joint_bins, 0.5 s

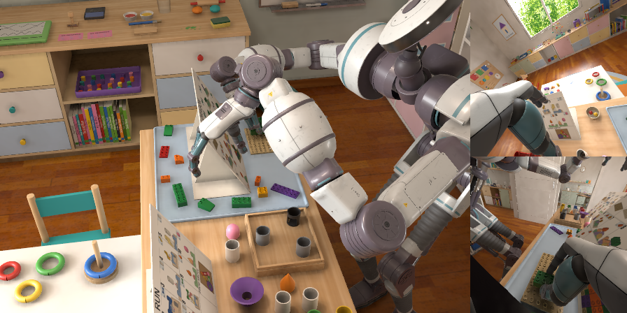R joints -8 55 43 116 -71 100 128, 321 -502 51, -37 16 -91, 39 92 1, 13, tips 23 35 153, 23 82 155, 9 56 78. L joints 112 16 -52 104 48 -115 63, 735 -54 388, 0 0 -100, -100 0 0, 119, tips 22 14 152, 30 -130 154, 6 -130 154. Torso joints 364. Camera 1243 889 1255, -39 -67 -63, -85 52 -2

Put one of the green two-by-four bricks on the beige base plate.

115 134 128 126 132 115 120 0 128 128 128 128 128 128 128 128 128 128 128 128 128 128 128 128 255 128 128 128 128 128 128 128 128 128 128
